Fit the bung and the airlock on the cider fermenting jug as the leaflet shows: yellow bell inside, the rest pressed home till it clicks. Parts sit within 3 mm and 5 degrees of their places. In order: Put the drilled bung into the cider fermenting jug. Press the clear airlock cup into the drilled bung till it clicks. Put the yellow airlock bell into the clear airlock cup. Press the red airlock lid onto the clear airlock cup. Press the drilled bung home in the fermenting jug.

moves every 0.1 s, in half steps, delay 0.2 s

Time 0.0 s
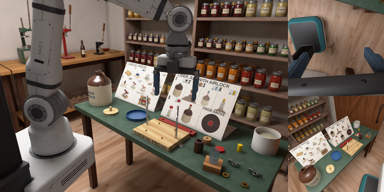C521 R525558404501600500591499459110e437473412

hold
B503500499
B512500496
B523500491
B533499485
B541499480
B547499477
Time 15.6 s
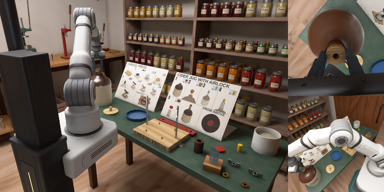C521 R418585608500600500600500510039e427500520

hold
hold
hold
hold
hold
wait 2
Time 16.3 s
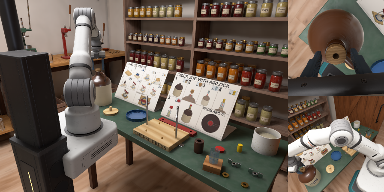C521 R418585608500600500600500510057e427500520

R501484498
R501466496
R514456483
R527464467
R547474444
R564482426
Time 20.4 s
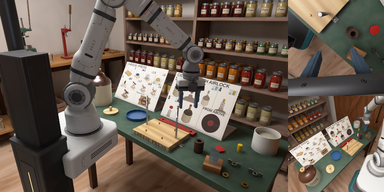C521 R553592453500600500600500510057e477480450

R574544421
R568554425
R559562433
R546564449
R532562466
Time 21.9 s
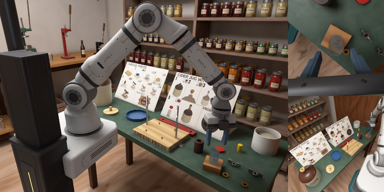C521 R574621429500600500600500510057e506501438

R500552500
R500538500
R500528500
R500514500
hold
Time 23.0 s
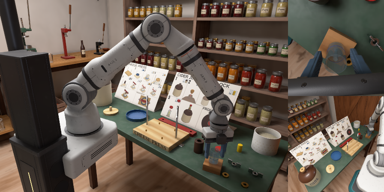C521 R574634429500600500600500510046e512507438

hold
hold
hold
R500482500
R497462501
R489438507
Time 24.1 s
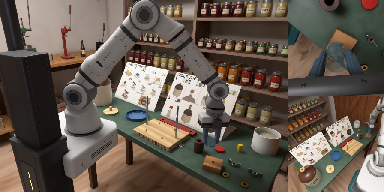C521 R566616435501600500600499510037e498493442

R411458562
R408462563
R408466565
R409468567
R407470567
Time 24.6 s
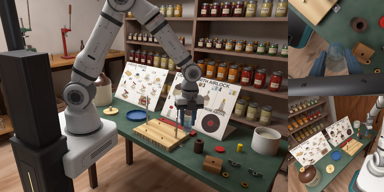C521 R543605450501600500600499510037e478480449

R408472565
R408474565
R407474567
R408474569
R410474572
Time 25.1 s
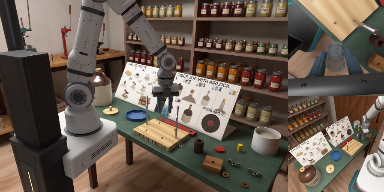C521 R519598467501600500600499510037e456473454

R412474573
R413474575
R416474578
R418476579
R421474582
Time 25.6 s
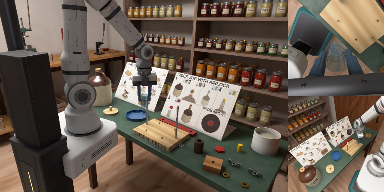C521 R497592485501600500600499510037e437470451

R421474584
R424474587
R426474588
R429474591502500501500
R430474593
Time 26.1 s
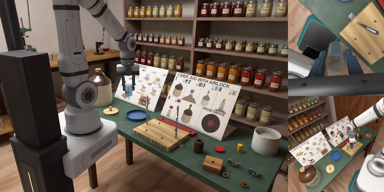C521 R477585506500600500600500510037e433470447

R432474596
R435474597
R437474598
R439474600
R440474601
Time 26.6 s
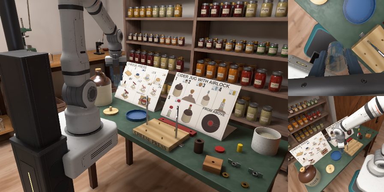C521 R459578529501600500600499510037e436470454

R442476603500500500500
R446476604
R447476605
R449476606
R447476605
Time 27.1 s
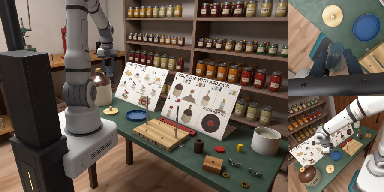C521 R445572555501600500600499510037e437473472

R447478605
R448478603
R450478604
R450480604
R451482602
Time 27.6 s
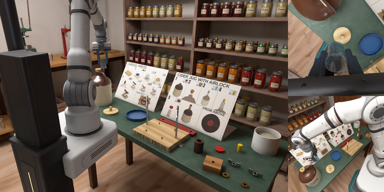C521 R431566581500600499600500510037e434480493

R452486598
R458490585
R465496571
R473502550
R483508532
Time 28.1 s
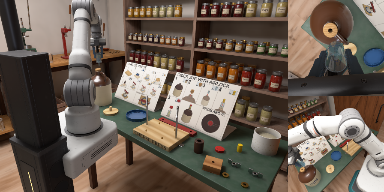C521 R420563604500600499600500510037e429493513

R491508514
hold
hold
hold
R502512501
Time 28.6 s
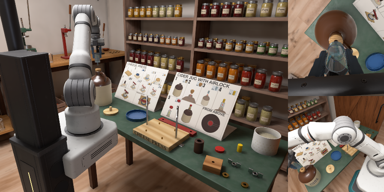C521 R417564608500600500600500510037e428497516

R502526501
R502528501
R500522500
R500514500
R500512500
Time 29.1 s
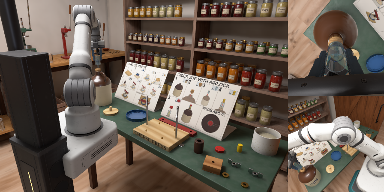C521 R418569609500600500600500510037e428497517

R500508500
R501506498
R499506497
hold
hold
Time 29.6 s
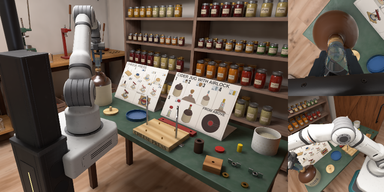C521 R418571608500600500600500510037e428497517

R500500500
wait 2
R500504500
R500510500
R500512500
R500512500
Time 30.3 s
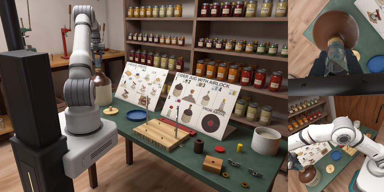C521 R418572608500600500600500510037e427498518

R500512500
R500514500
R500514500
R500514500
R500516500
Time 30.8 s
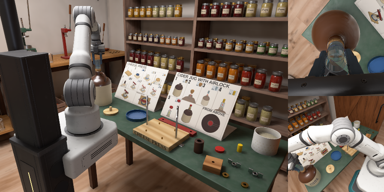C521 R418575608500600500600500510037e427498518

R500520500
R500524500
R500526500
hold
hold
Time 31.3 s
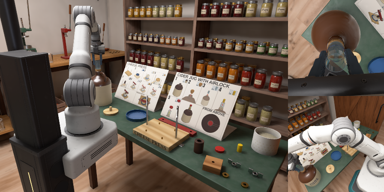C521 R418576608500600501600500510037e427498518

hold
R500518500
R500512500
R500506500
R500502500
R500498500
hold
R500496500
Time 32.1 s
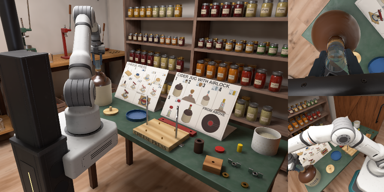C521 R418576608500600501600500510037e428498518

hold
hold
hold
R500494500
R500492500
R500492500
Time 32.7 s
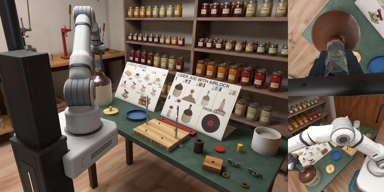C521 R418575608500600500600500510037e427498518

hold
R500504500
R501510498
R501516498
R500518500
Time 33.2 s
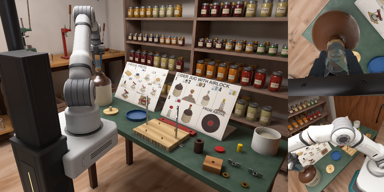C521 R418575608500600500600500510037e427498518

R500522500
R500528500
R500530500
R500532500
hold
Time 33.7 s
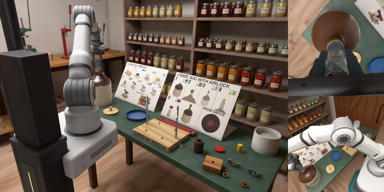C521 R418576608500600501600500510037e428498518

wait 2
R500524500
R500516500
R500508500
R500502500
R500500500
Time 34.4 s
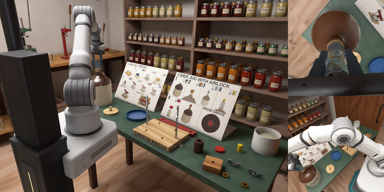C521 R418576608500600501600500510037e428498518

R500498500
R500496500
hold
hold
hold
hold
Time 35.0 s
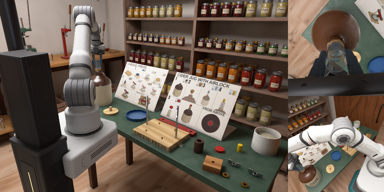C521 R418575608500600500600500510037e427498518

hold
R500500500500500500513
hold
hold
hold
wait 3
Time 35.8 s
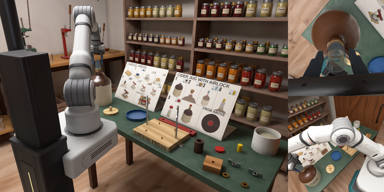C521 R418575608500600500600500510050e427498518

R501490498
R501478498
R500468500
R500468500
R500468500
R500470500
R500480500
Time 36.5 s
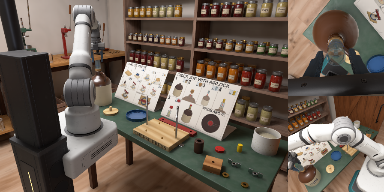C521 R418569608500600500600500510050e428497517

hold
hold
R500500500500500500477
hold
hold
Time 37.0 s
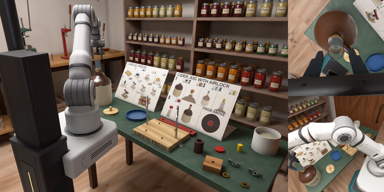C521 R418566608500600500600500510050e428497517

hold
hold
hold
R501502498
R501506498
R500510500
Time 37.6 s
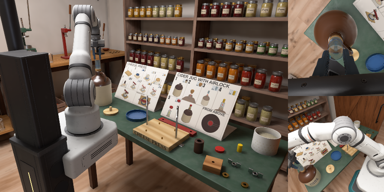C521 R418566608500600500600500510027e428497517

R500514500
R500516500
R501520498
R500526500
R500530500
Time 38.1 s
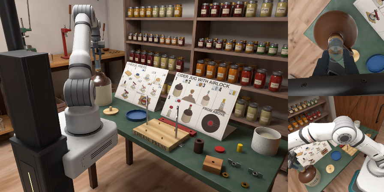C521 R418568608500600501600500510027e428497517

R500534500
hold
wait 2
R500520500
R500508500
R500498500
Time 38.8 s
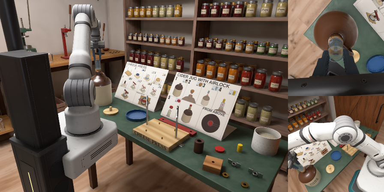C521 R418568608500600502600500510027e428497517

R500490500500500500523
hold
hold
R500498500
hold
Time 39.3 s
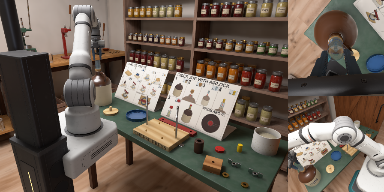C521 R418567608500600501600500510041e428497516

hold
R500502500
R500514500
R500526500
R501532498
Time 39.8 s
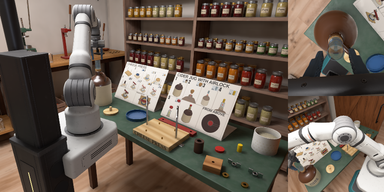C521 R418567608500600500600500510050e428497517

R501534498
R500534500
R500532500
R500520500
hold
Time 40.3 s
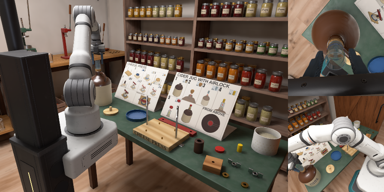C521 R418576608500600500600500510050e428498518

hold
R500500500500500500474
hold
hold
hold
hold
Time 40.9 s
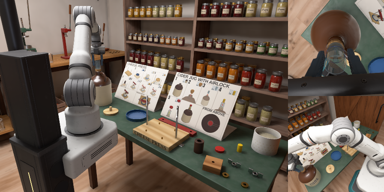C521 R418577608500600500600500510037e428498518

hold
hold
hold
R500498500
hold
R502496501
hold
hold
hold
R502498501501500498517
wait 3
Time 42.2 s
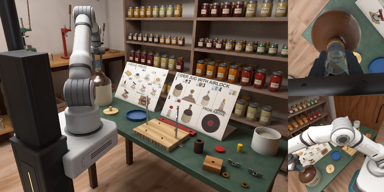C521 R418577608500600500600500510037e428498518

hold
hold
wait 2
R499482497
R499462497
R500440500
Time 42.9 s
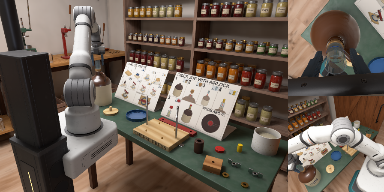C521 R418577608500600500600500510054e427498518

R505434497500500500487
R524450483
R545472464
R568492446
R584502434
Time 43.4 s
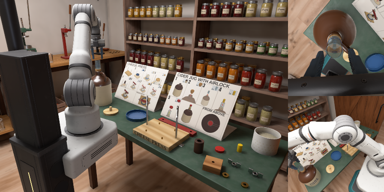C521 R421564606500600500599500510041e430493513

R592510429
R593514427
R590518428
R590518428
R593518427
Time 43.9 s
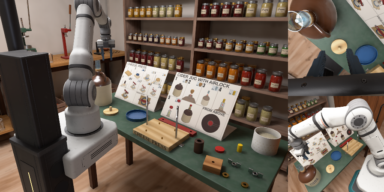C521 R442566589500600501600500510041e438483498

R593520427
R590520428497500501500
R590522430
R592522431
R590522428
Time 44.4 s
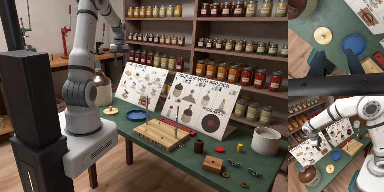C521 R466571571499600500600501510041e445478487

R590522428
R590524428
R590524428
R590524428
R590524428
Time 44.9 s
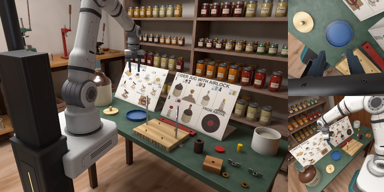C521 R489577553499600500600501510041e452477479

R592526431
R590526430
R590526430
R590526428
R592526429
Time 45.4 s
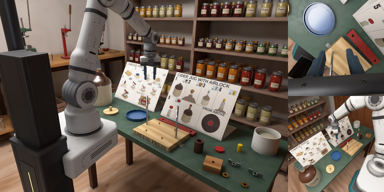C521 R513584535500600500600500510041e461478476

R592526431
R590526430
R590528430500500500500
R592528431
R592528431
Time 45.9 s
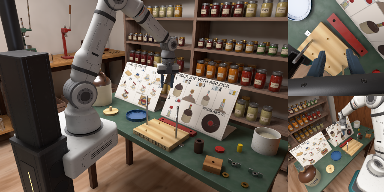C521 R536590517500600500600500510041e474482474

R590528430
R590530430
R590532430
R590532430
R590532430
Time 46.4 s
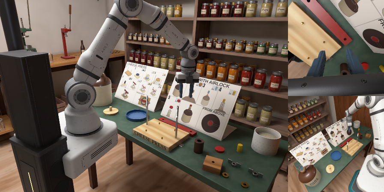C521 R559598499499600500600501510041e490489470

R589532432
R589534432
R589536432
R587538431
R587540431
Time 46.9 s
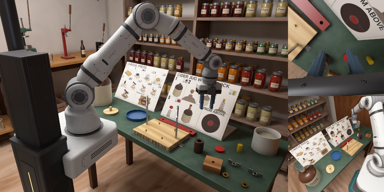C521 R582606482500600500600500510041e507502464

R586542433
R584548434
R578550439
R565550447
R550546461
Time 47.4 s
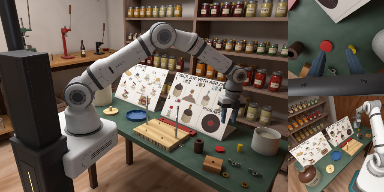C521 R604617465499600500600501510041e522522456

R528530479
hold
hold
hold
R505512497
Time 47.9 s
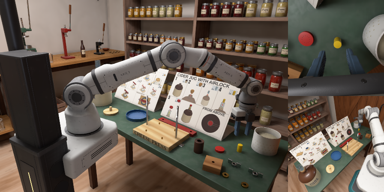C521 R613625458500600500600500510041e527532453

R508522494
R506520496
R503506499
hold
hold
